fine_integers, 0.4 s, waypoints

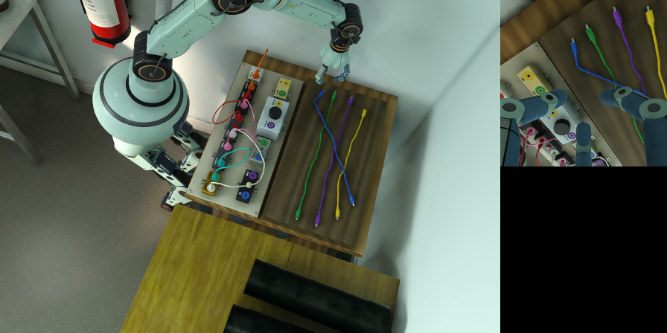R 493 181 1004, 0 1 -100, 49 -87 -1, 42, tips 0 -29 146, 25 14 147, -25 15 147. Base. Camera 441 -784 2196, -7 43 -90, 95 31 8
49329,18123,100404,-30286,-8009,-48,4209,0,-2904,14645,2512,1428,14668,-2528,1460,14664,0,0,0

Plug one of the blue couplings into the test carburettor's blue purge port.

49487,18105,93879,-30286,-8012,-41,4257,0,-2894,14646,2516,1436,14675,-2616,1487,14658,-21,0,0
